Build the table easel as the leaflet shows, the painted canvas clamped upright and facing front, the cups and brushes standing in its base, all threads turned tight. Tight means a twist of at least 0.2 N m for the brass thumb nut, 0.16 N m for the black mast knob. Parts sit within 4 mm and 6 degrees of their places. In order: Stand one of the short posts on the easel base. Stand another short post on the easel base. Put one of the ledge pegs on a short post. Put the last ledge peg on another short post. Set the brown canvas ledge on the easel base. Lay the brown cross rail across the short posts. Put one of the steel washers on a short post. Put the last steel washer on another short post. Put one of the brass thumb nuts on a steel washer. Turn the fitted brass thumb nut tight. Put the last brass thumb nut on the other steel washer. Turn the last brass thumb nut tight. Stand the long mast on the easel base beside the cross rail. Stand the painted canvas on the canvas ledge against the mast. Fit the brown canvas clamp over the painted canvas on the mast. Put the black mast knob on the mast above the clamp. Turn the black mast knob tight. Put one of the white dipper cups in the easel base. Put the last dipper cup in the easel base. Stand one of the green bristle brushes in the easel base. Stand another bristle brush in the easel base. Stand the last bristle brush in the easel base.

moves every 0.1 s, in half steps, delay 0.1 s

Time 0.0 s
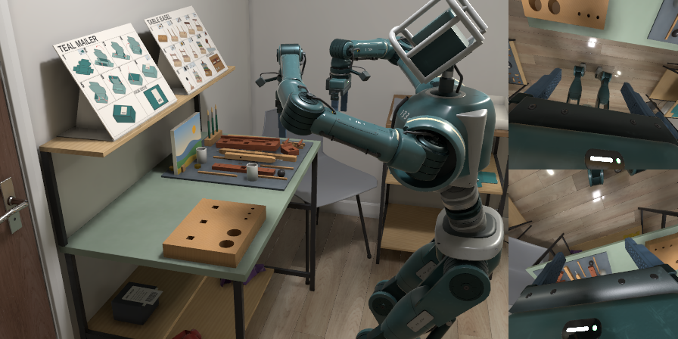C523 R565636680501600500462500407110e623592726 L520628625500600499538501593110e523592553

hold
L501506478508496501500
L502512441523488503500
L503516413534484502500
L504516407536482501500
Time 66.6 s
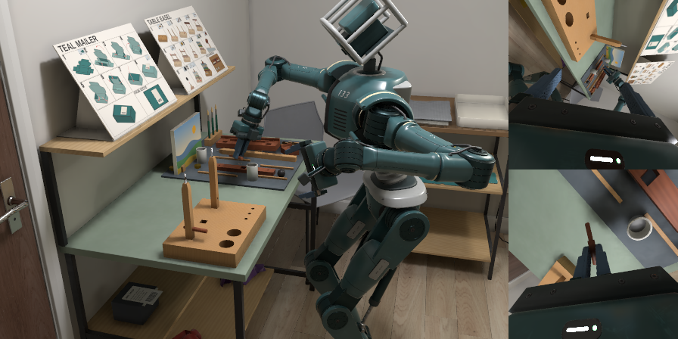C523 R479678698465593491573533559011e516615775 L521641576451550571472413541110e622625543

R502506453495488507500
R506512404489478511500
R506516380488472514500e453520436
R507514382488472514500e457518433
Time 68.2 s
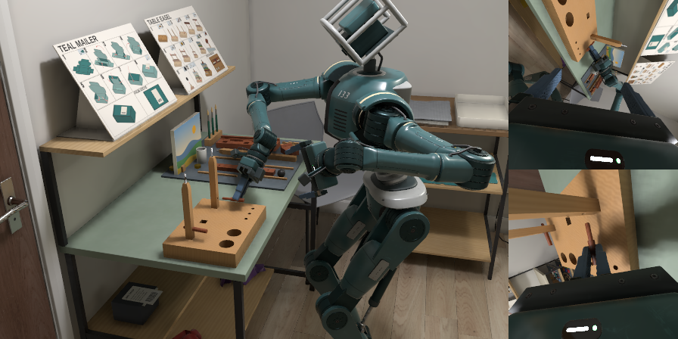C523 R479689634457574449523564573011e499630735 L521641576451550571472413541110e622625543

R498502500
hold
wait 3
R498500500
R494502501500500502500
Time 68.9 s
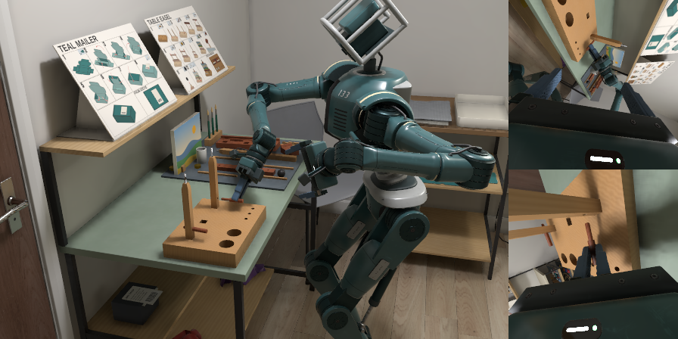C523 R479689633457574449523564573011e499630735 L521641576451550571472413541110e622625543

R490502503501500504500
R488502504
R488500504500500502500
R488500504
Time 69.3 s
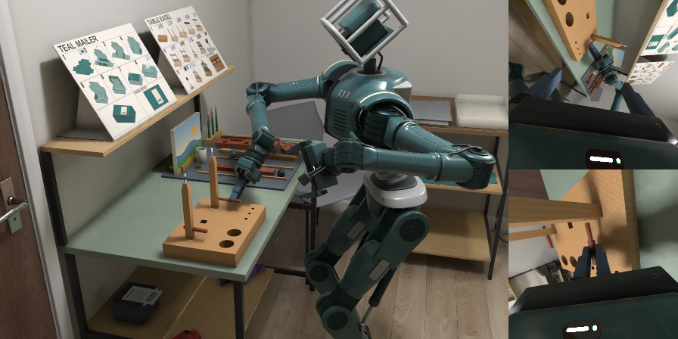C523 R477689634455574449522564573011e499630735 L521641576451550571472413541110e622625543

R488500504
R488500504
R488500504
R490500503
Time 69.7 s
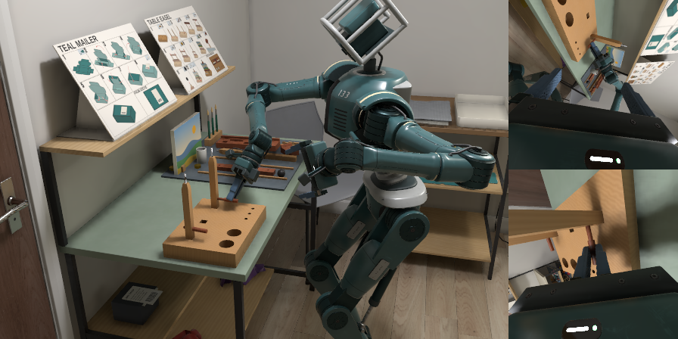C523 R474689634455573449522564574011e499630736 L521641576451550571472413541110e622625543

R490500503
R490500503
R488500504
R488498504
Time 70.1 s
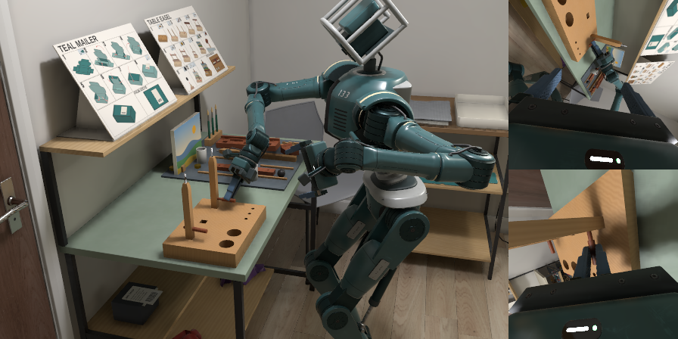C523 R472689635455573449522564574011e499630736 L521641576451550571472413541110e622625543

R488498504e498488500
R490500503e498488502
R490500503e500496502
R488500504
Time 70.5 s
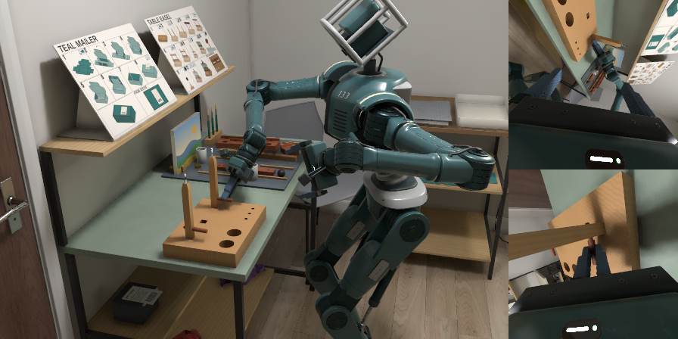C523 R470689636455573449522564574011e499629736 L521641576451550571472413541110e622625543

R490500503
hold
hold
R498500500500500500517
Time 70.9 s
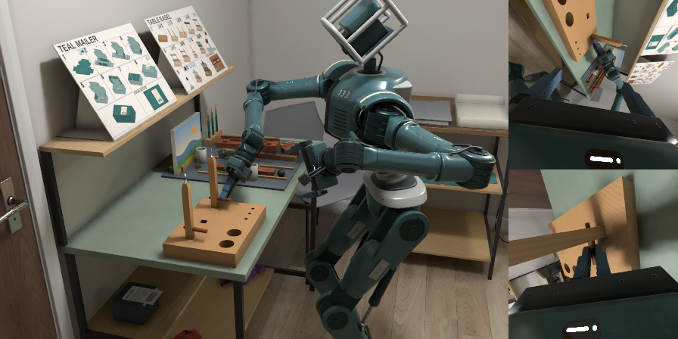C523 R469689636455574449522564573011e499629737 L521641576451550571472413541110e622625543

hold
hold
hold
R502498502
